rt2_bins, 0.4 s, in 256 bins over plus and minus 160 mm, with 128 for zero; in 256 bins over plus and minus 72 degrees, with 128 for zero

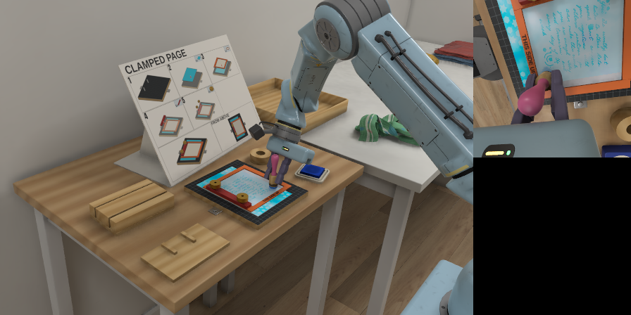R 578 -106 848, 0 45 -89, 100 0 0, 19. Camera 44 682 1383, 56 -69 -46, -76 -65 5

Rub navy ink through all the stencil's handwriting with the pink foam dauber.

0 147 128 126 128 128 128 255
